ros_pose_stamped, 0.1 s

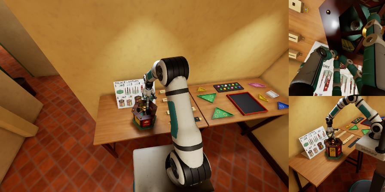R 627 63 1040, 0 0 -100, 49 87 0, 10, tips 0 -12 146, 100 -32 140, 7 11 146, -9 11 146, -89 -29 145. Base. Camera 20 177 1816, 64 -8 -76, -13 -99 0
pose: {position: {x: 0.6274, y: 0.0630, z: 1.0403}, orientation: {x: -0.251, y: -0.968, z: -0.002, w: 0.001}}
gripper: {position: 0.0100}
thumb: {thumb_x: 0.0000, thumb_y: -0.0120, thumb_z: 0.1457}
index: {index_x: 0.0997, index_y: -0.0324, index_z: 0.1402}
middle: {middle_x: 0.0071, middle_y: 0.0108, middle_z: 0.1459}
ring: {ring_x: -0.0085, ring_y: 0.0113, ring_z: 0.1458}
little: {little_x: -0.0893, little_y: -0.0293, little_z: 0.1454}
base: {forward: 0.0000, left: 0.0000, turn_left: 0.000}

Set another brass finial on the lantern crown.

pose: {position: {x: 0.6273, y: 0.0631, z: 1.0349}, orientation: {x: -0.251, y: -0.968, z: -0.002, w: 0.001}}
gripper: {position: 0.0000}
thumb: {thumb_x: 0.0000, thumb_y: 0.0105, thumb_z: 0.1298}
index: {index_x: 0.0995, index_y: -0.0323, index_z: 0.1406}
middle: {middle_x: -0.0056, middle_y: -0.0046, middle_z: 0.1337}
ring: {ring_x: 0.0041, ring_y: -0.0050, ring_z: 0.1326}
little: {little_x: -0.0892, little_y: -0.0294, little_z: 0.1454}
base: {forward: 0.0001, left: -0.0001, turn_left: 0.000}
